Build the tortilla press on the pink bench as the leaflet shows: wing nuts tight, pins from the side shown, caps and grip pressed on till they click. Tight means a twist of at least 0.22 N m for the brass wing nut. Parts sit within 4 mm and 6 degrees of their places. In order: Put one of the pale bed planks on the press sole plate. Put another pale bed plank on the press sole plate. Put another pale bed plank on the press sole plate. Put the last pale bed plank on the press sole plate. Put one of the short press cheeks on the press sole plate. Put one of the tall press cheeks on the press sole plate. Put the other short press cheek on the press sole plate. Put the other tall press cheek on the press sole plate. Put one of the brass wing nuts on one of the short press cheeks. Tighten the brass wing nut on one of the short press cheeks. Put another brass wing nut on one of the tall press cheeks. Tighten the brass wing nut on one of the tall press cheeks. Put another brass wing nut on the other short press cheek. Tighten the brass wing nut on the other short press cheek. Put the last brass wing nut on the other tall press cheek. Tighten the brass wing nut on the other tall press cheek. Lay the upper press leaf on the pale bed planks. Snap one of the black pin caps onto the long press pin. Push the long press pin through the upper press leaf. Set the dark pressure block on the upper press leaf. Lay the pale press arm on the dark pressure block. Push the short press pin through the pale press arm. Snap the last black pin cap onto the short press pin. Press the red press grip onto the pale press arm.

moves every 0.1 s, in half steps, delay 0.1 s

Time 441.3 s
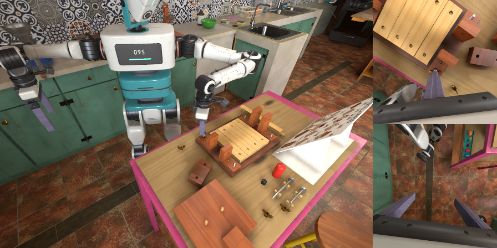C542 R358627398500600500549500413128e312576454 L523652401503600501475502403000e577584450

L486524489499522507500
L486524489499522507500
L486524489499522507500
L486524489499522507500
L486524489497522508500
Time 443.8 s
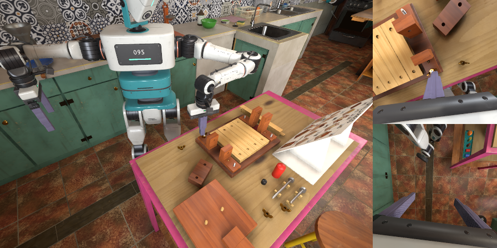C542 R358627398500600500549500413128e312576454 L523652402503600502405504470000e577584450

L486522484497524508500
L486522484497524508500
L486524484497522508500
L486524484497524508500
L486522482497538508500
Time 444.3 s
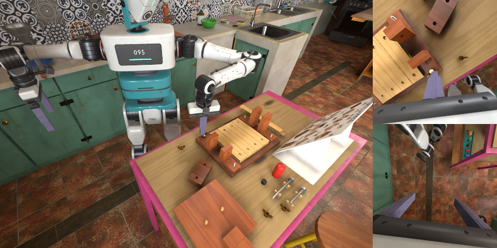C542 R358627398500600500549500413128e312576454 L523652402503600502401503487000e577583450

L486524482497550508500
L486524482497544508500
L484524483497530508500
L484524483497524508500
L484524483497524508500
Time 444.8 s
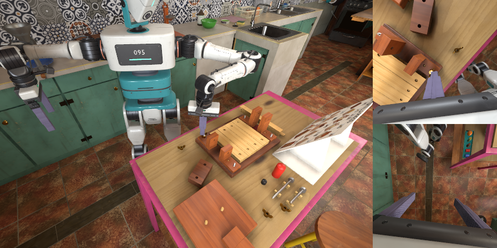C542 R358627398500600500549500413128e312576454 L523652402504600502402503518000e577584450

L484524483497522508500
L484524483497522508500
hold
hold
hold
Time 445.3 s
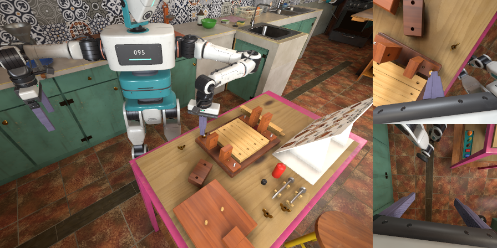C542 R358627398500600500549500413128e312576454 L523652402504600502405503531000e577584450

L482524484497506508528
hold
hold
L491524480
hold
hold
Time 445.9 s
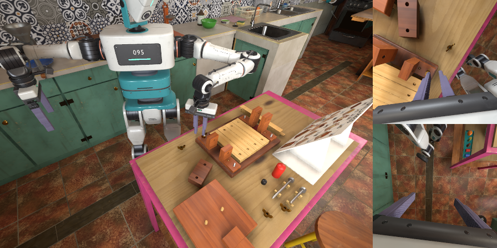C542 R357627398500600500549500413128e312577454 L520652403502600502405501533026e576584449

L505518478
L507508477
L507498477
L506488480
L504484489496478502500
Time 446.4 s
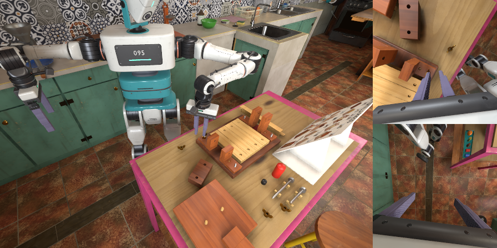C542 R358628397500600500549500413128e312577454 L521651401501600502406500533027e576584449

L504488494496436500500e502490504
L503496497497406499500e501494502
L501500497497398499500
L500502500500398500500
L500500500500398500500
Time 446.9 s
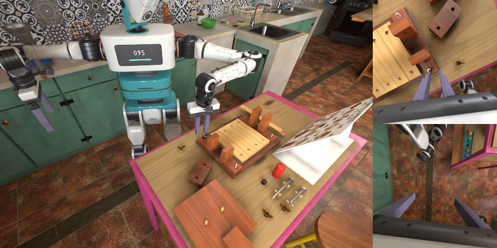C542 R358627397500600500549500413128e312576454 L521649400500600500411500454028e577583450

L500500500500396500500e500498500
L500502500500396500500
L500502500500398500500
L500502500500398500500
L500500500500398500500e499496498
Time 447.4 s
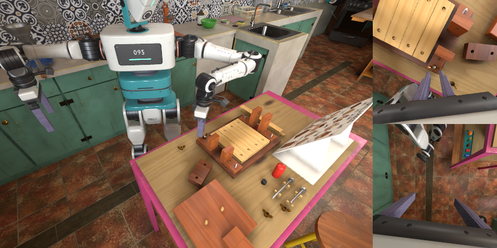C542 R358628397500600500549500413128e312576454 L521649400500600500479500402028e577583450

L500500500500398500500
L500500500502398499500
L500500500502396499500
L500500500500396500500
L500502500500398500500e500498500
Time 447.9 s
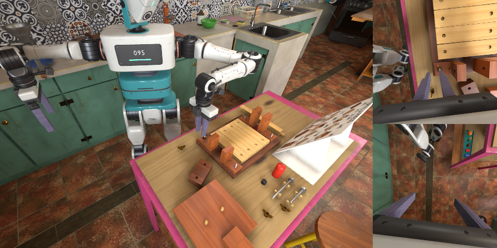C542 R358627397500600500549500413128e312576454 L521649400500600500570500429028e577584450

L500504500500422500500
L499508498500462500500
L500514500
L501518502
L501524502
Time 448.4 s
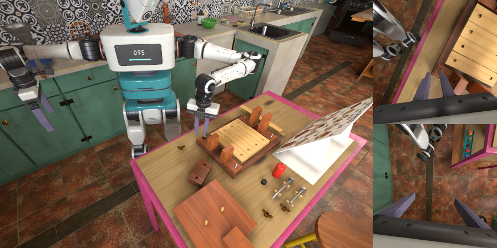C542 R358627397500600500549500413128e312576454 L521650400501600500595499468028e577584450

L501530502
L501534502
L501534502
L501534502504502505472
hold
